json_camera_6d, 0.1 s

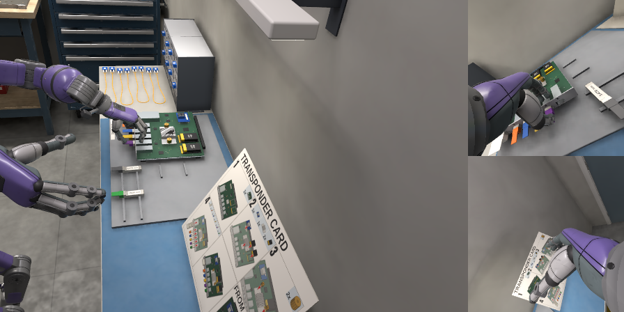R -240 17 588, 68 -13 72, 53 76 -37, 96, tips 15 -12 123, 21 106 124, 4 106 125, -13 107 122. L -345 -56 1243, 0 77 64, -96 18 -21, 38, tips 16 -26 123, 24 -79 126, 7 -80 126, -10 -40 66. Base. Camera 815, 11 -78 -61
{"right": {"position": [-0.240, 0.017, 0.588], "rotation": [0.500, -0.638, -0.585, 0.534, 0.759, -0.371], "gripper": 0.096, "thumb": [0.015, -0.012, 0.123], "index": [0.021, 0.106, 0.124], "middle": [0.004, 0.106, 0.125], "ring": [-0.013, 0.107, 0.122]}, "left": {"position": [-0.345, -0.056, 1.243], "rotation": [0.274, 0.615, -0.740, -0.962, 0.179, -0.208], "gripper": 0.038, "thumb": [0.016, -0.026, 0.123], "index": [0.024, -0.079, 0.126], "middle": [0.007, -0.080, 0.126], "ring": [-0.010, -0.040, 0.066]}, "base": [0.000, 0.000, 0.000]}

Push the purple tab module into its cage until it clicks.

{"right": {"position": [-0.240, 0.016, 0.589], "rotation": [0.500, -0.639, -0.585, 0.534, 0.759, -0.372], "gripper": 0.096, "thumb": [0.015, -0.012, 0.123], "index": [0.021, 0.106, 0.124], "middle": [0.004, 0.106, 0.125], "ring": [-0.013, 0.107, 0.122]}, "left": {"position": [-0.348, -0.050, 1.248], "rotation": [0.273, 0.617, -0.738, -0.962, 0.172, -0.213], "gripper": 0.063, "thumb": [0.014, 0.000, 0.124], "index": [0.024, -0.079, 0.125], "middle": [0.006, -0.079, 0.125], "ring": [-0.010, -0.041, 0.067]}, "base": [0.000, 0.000, 0.000]}
